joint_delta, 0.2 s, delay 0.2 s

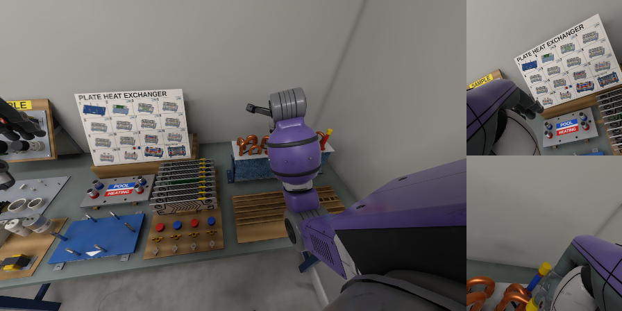R joints 35 13 12 122 -16 -104 29, 459 -380 267, 19 -8 -98, 62 -76 18, 0, tips 21 44 80, 17 48 125, 6 44 74, -10 40 66. L joints 125 58 -82 127 -99 91 -111, 407 168 443, 0 0 -100, -100 0 0, 96, tips 15 12 123, 21 -106 124, 4 -106 125, -13 -107 122. Torso joints 517. Base. Head -27 44. Camera 101 -36 609, 64 -33 -69, -46 -89 0

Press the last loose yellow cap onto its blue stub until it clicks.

R583538524389531526472500t500501501i500500500m500500500r500500501 L501499501500501501500500 B500500500
